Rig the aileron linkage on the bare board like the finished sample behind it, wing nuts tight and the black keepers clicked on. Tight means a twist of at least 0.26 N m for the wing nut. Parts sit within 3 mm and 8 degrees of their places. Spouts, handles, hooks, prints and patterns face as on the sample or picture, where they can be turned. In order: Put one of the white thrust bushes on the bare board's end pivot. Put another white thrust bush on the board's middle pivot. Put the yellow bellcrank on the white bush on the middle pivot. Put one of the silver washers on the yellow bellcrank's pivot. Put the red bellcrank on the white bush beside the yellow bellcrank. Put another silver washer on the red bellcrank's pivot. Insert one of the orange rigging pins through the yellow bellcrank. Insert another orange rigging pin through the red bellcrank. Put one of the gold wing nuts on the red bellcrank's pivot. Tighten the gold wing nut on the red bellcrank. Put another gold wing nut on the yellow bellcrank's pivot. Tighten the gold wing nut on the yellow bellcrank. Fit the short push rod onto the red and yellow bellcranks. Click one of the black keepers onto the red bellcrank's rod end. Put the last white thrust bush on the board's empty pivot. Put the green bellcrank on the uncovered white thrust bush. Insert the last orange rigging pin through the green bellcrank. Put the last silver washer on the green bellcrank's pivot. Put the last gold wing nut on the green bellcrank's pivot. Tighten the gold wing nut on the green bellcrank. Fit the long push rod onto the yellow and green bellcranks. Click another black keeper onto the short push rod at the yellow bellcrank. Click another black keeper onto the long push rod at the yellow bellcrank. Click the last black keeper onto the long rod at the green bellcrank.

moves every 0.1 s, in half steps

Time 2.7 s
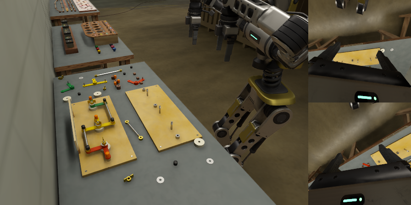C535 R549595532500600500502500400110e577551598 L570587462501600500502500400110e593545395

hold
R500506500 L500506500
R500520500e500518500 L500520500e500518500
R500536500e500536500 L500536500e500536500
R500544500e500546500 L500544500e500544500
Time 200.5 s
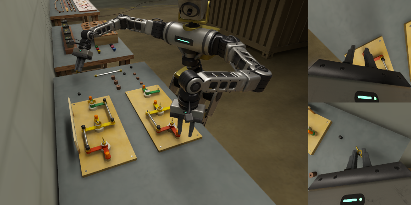C535 R388638528473579444410500543015e446590615 L526635392500600500406500534028e591592421

R607502457501464498500
R605502457500464500500
R604502458498464499500
R604500458499464497500
R604500458501464498500
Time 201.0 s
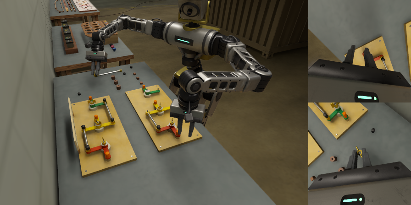C535 R415638516493579439401500511015e447591617 L526635392500600500406500534028e591592421

R604500458500464500500
R604500458500464500500
R604500458500464500500
R604500458501464498500e478482467 Le501500498
R604500458501464498500e476476460
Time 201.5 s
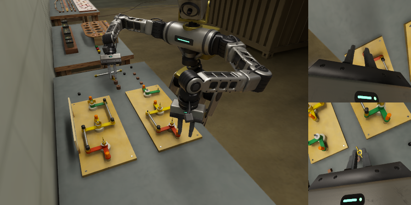C535 R443638505514579440402500478015e443589611 L526635392500600500406500534028e591592421

R604498458498464499500e473474450
R603500460500466500500
R603500460500466500500
R604500458500464500500
R602498458498464499500
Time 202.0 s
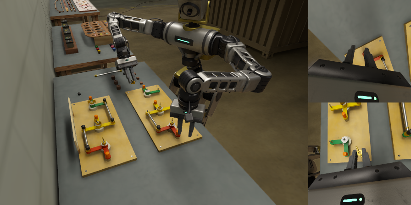C535 R471638494532579448415500448015e435582594 L526635392500600500406500534028e591593421

R596500462499468497500e483474411
R586502467501472498500e488476415
R562510475500480500500
R537518486498488499500
R515516495498494499500
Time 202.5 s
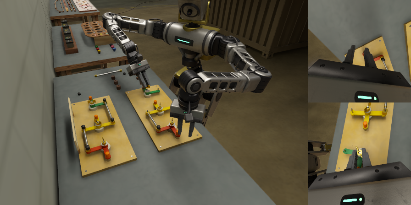C535 R488641488542579455427500432015e432579574 L526635392500600500406500534028e591593421

hold
R500500500
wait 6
R500502500
R500504500
R500508500
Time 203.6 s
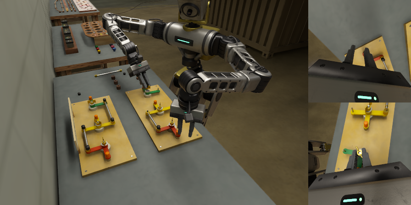C535 R488641487542579455427500432015e432579574 L526635392500600500406500534028e591593421

R500510500
R500512500
R500514500
R500512500
R500508500
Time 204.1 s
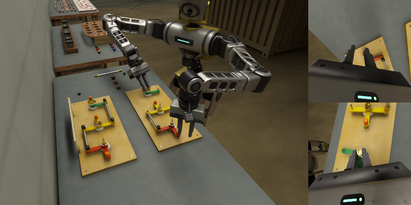C535 R488644487542579455427500432015e432581573 L526635392500600500406500534028e591593421

hold
hold
hold
R500504500500500500531
hold
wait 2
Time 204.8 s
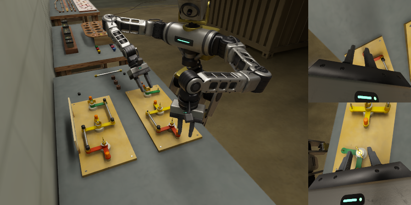C535 R488645487542579455427500432046e432581573 L526635392500600500406500534028e591593421

R500498500502500501500
R500492500503500503500
R500490500508500507500
R500494500516500514500
R498498499522500521500
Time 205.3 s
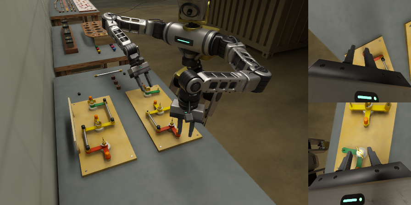C535 R488643488538584460427501432046e432577569 L526635392500600500406500534028e591593421

R498500499525498526500
R499500502527498526500
R499500502529500527500e525452430
R499500502529500527500
R500500500527500526500
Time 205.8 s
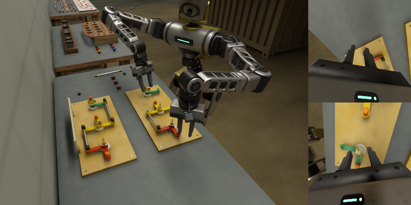C535 R488643488516597483427500431046e438566551 L526635392500600500406500534028e591593421

R498500499525500524500
R497500501522500521500
R499504502516500514500
R500512500
R500514500501500503500
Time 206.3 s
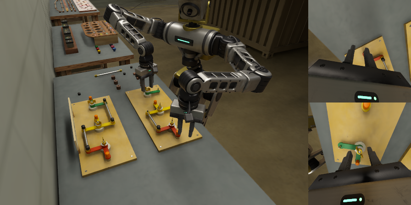C535 R488644488500600500427500431046e445562539 L526635392500600500406500534028e591593421

hold
hold
hold
R500500500500500500462
hold
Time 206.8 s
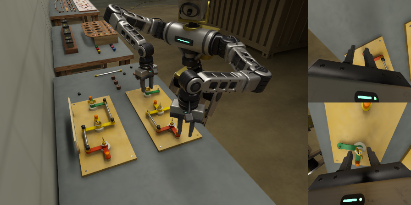C535 R488645488500600500427500431028e445562538 L526635392500600500406500534028e591593421

hold
hold
R500502500
R500504500
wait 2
R500504500500546500500e507488498
R500504500500592500500
R500504500500612500500
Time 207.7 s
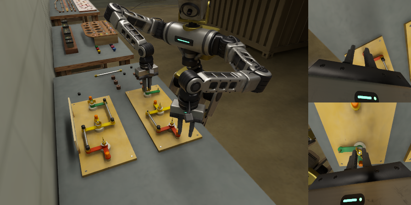C535 R488645488500600500409500458015e446560538 L526635392500600500406500534028e591593421

R500504500500606500531e514478496
R500504500500568500500
R500504500500526500500
hold
hold
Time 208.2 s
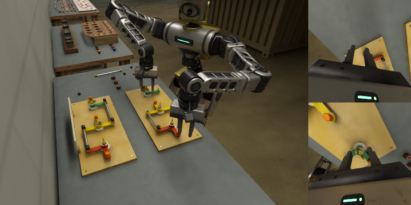C535 R488646488500600500400500507046e448557537 L526635392500600500406500534028e591593421

R494494500
R487488500
R485490501
R487498500
R492502493500492500500
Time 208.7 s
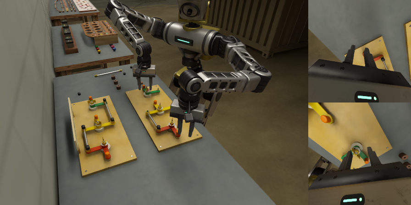C535 R485644488500600500400500506046e447557540 L526635392500600500406500534028e591593421

R495502483500484500500
R491500471500474500500
R482500468500468500500
R470500477500464500500
R461500490500464500500
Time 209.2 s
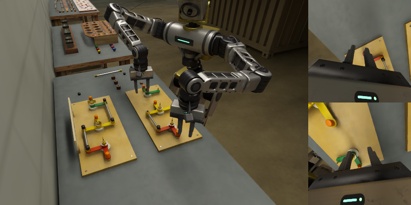C535 R480645482500600501402500479046e446561538 L526635392500600500406500534028e591593421

R472500507500464500500
R484500520499464502500
R494500528499462502500
R499500532500462500500
R515500524500464500500e496496511
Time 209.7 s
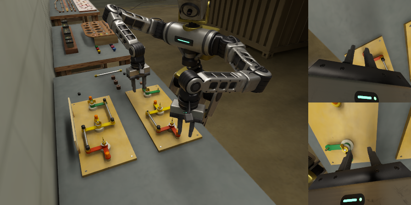C535 R478645487500600500415500448046e442563544 L526635392500600500406500534028e591593421

R533500514500464500500e506492494
R541500498502464501500
R540500482501464498500
R538500471501464498500
R535500466500462500500
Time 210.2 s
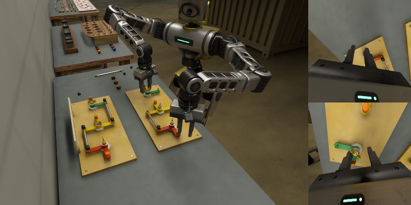C535 R487645484500600500437500422046e445563538 L526635392500600500406500534028e591593421

R520500462500464500500
R501500462500464500500
R485500471500464500500
R475500481498464499500
R470500494498464499500
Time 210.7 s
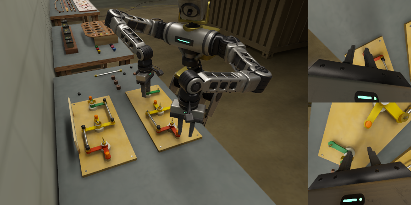C535 R486645477500600500466500406046e447566532 L526635392500600500406500534028e591593421

R470500506500464500500
R481500519500464500500e486500522
R490500528500464500500e488496523
R507500534500464500500
R522502533500464500500
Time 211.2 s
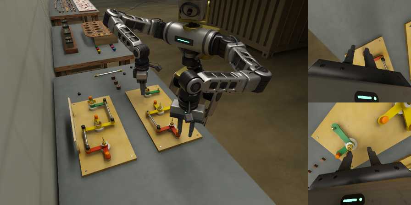C535 R483645483500600500499500400046e443567538 L526635392500600500406500534028e591593421

R534502523500464500500
R545500512502462501500
R548500502502462501500
R547500493500464500500
R535500480500464500500
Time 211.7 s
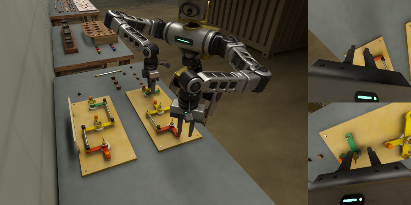C535 R494645484499600500533500406046e445567533 L526635392500600500406500534028e591593421

R520500467501464498500
R503500469499464497500
R485500478498464499500
R474500482500464500500e496502505
R471500487500464500500e495502507
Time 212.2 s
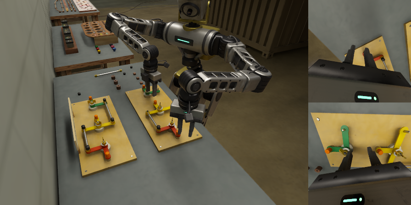C535 R492645478500600500563500422046e447570530 L526635392500600500406500534028e591593421

R473500505500464500500
R476500525500464500500
R489500536499464502500
R502500541499464502500
R511500534500470500500
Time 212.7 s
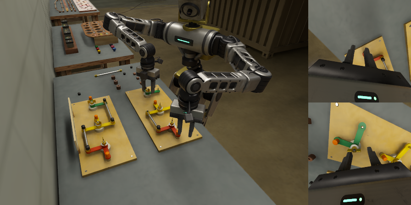C535 R489645484500600499583500444046e443570536 L526635392500600500406500534028e591593421

R510500527502480501500
R495502515502490501500
R481504506
R484506503
R493506502
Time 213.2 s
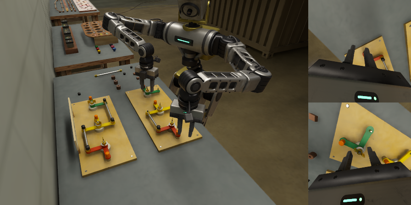C535 R488646488500600500588500453046e441571539 L526635392500600500406500534028e591593421

R500504500
hold
hold
R500500500500500500461
hold
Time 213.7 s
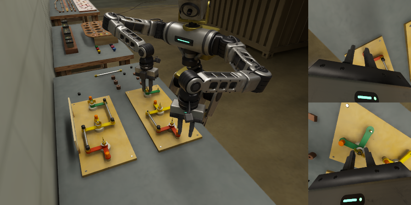C535 R488646488500600500588500453028e441571539 L526635392500600500406500534028e591593421

hold
hold
R500500500500508500500
R500500500500546500500
R500500500500588500500e504486499
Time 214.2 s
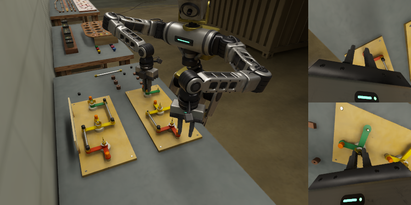C535 R488646488500600500575500434015e441571539 L526635392500600500406500534028e591593421

R500500500500608500500
R500500500500604500500
R500500500500568500500
hold
hold
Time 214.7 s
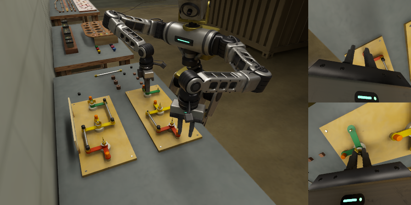C535 R488646488500600500525500403015e442569539 L526635392500600500406500534028e591593421

hold
R500500500500542500500e504490499
R500500500500576500500
R500500500500558500500
R500500500500524500500
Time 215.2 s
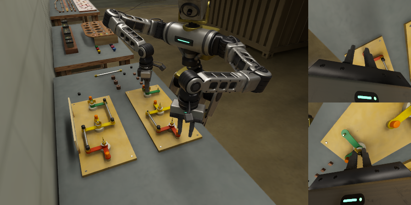C535 R488646488500600500492500400015e443567539 L526635392500600500406500534028e591593421

hold
hold
R500500500500506500532
hold
hold
hold
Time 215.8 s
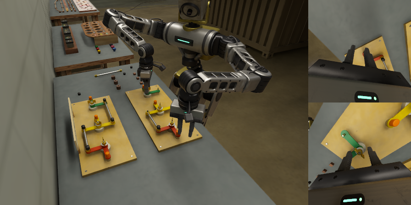C535 R488646488500600500488500401047e443567539 L526635392500600500406500534028e591593421

hold
hold
R500486500
R500472500
R500468500
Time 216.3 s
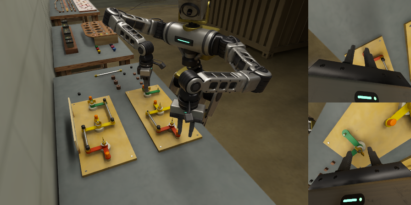C535 R488642488500600500488500401047e443566539 L526635392500600500406500534028e591593421

R497474501500498500500
R490484511500496500500
R478494526500494500483
R458500547500490500500e476500562
R440500566500486500500e471504587
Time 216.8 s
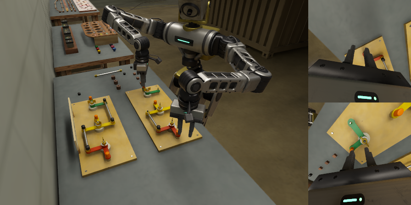C535 R481640495500600500494500400030e440565548 L526635392500600500406500534028e591593421

R432500578500482500500e470512608
R430500583500480500500
R427500585500480500500
R426500584502482501500
R426500584502482501500
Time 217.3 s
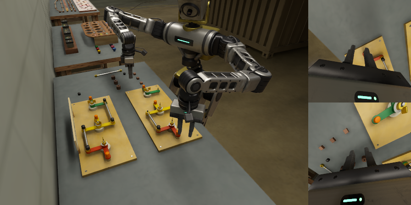C535 R462639517500600500511500401030e434571580 L526635392500600500406500534028e591593421

R426500584502480501500e518542621
R427500586502480501500e529546614
R426500584501480503500e537552605
R426500584501480503500e544558598
R425502586502482501500
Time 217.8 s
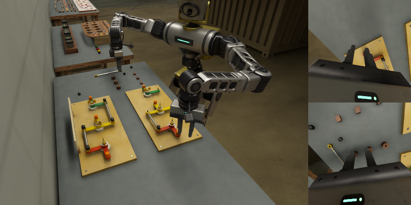C535 R443640540500600499530499404030e443585610 L526635392500600500406500534028e591593421

R423502585502482501500
R424506581502482501500
R434518572502482501500
R447530560501486503500
R464522540501492503500
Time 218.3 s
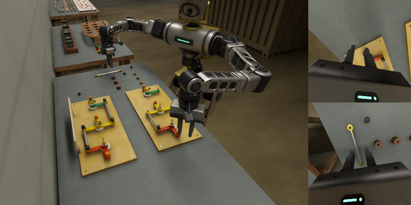C535 R428644558500600500543500410030e455597624 L526635392500600500406500534028e591593421

R481508519e507512505
R492502506
hold
hold
hold
R500498500500498500500
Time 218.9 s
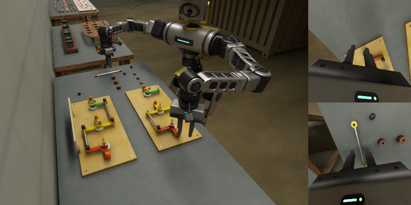C535 R425645560500600500544500410030e456598625 L526635392500600500406500534028e591593421

hold
R500500500
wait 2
R502512501
R503524503
R503534503
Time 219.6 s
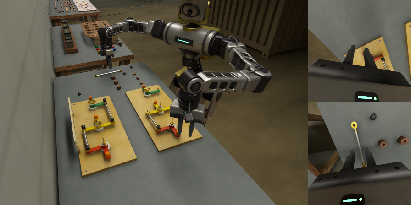C535 R425647561500600500544500410030e456599626 L526635392500600500406500534028e591593421

R502538501
R500542500
R500540500
R500528500
R500514500
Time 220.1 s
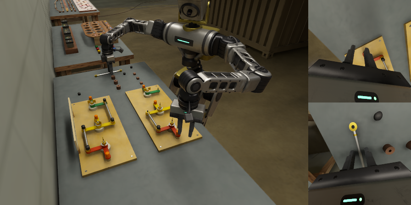C535 R425657561500600500545500410030e456598626 L526635392500600500406500534028e591593421

R500506500
hold
hold
R500500500500500500470
hold
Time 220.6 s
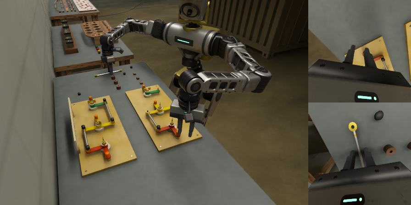C535 R425658561500600500545500410028e456598626 L526635392500600500406500534028e591593421

hold
hold
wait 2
R500486500
R501468498
R503444497500502500500
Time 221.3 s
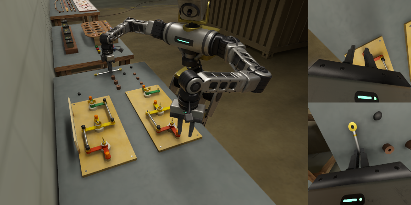C535 R426655561500600500544500410007e457598626 L526635392500600500406500534028e591593421

R507428492500506500500
R523430476500512500500
R540446459500520500500
R554472443501530498500
R565490432501536498500
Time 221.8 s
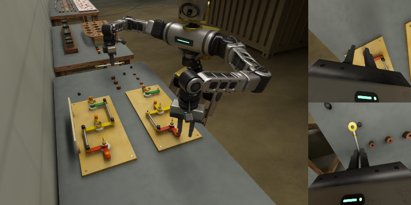C535 R433640553500600500530500405007e452594622 L526635392500600500406500534028e591593421

R570500427500538500500
R572500428498538499500
R573500426498540499500e456448427
R571500426498540499500
R570500427498538499500
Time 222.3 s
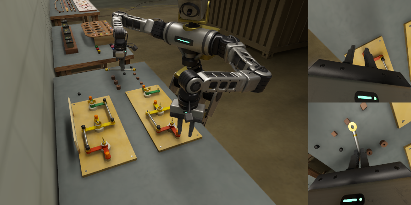C535 R452639533499600501495501400007e440582604 L526635392500600500406500534028e591593421

R570502427498538499500
R571500426498540499500
R572498424498540499500e487452381
R571500426499540497500
R569500425498540499500
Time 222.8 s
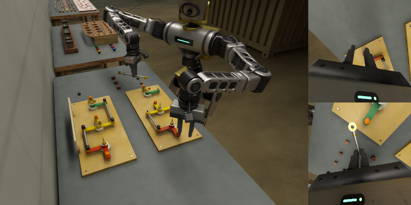C535 R471640514500600501461500408007e434570574 L526635392500600500406500534028e591593421

R571500426498540499500
R571500426498538499500
R571500426498538499500e535478389
R571500426500538500500e542482394
R571498426500540500500e550486401
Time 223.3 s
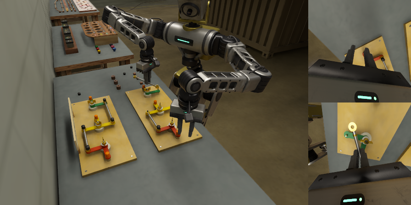C535 R490640494499600500431500427007e442564543 L526635392500600500406500534028e591593421

R570500427498540499500e553492411
R569498427498538499500e557494418
R568500429498536499500e561498424
R558500440498532499500e553500440
R544502454500524500500e543502456
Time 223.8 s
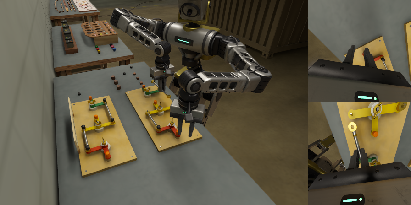C535 R508640475500600500411500455007e457563521 L526635392500600500406500534028e591593421

R525510473500514500500
R510520489498506499500
R503522499498502499500
R500520500
R500512500
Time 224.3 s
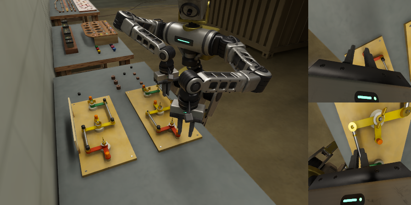C535 R512644472500600500408500461007e461565517 L526635392500600500406500534028e591593421

hold
hold
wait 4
R498502499
R499504497
R499506497
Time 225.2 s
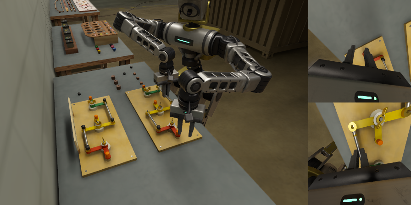C535 R511645471500600500408500461007e460566517 L526635392500600500406500534028e591593421

R500508500
R500512500
R500516500
R500520500
R500522500
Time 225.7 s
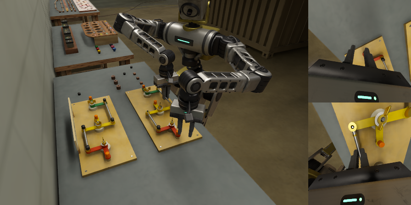C535 R511649471500600500408500461007e461568516 L526635392500600500406500534028e591593421

R500514500
hold
hold
R500504500500500500515
hold
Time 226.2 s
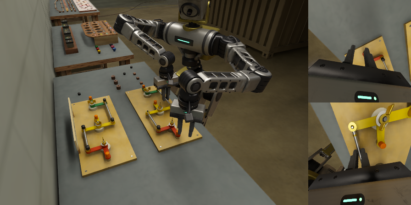C535 R511650471500600500408500461022e461569515 L526635392500600500406500534028e591593421

hold
R500498500
hold
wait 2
R500486500
R498472499
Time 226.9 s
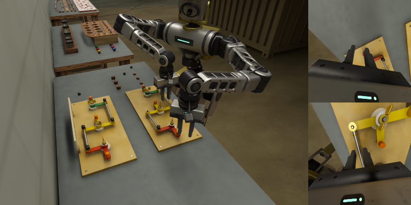C535 R511648471500600500408500461022e461568515 L526635392500600500406500534028e591593421

R496456501
R488448504500500500507
R466462507
R443482511
R416496517
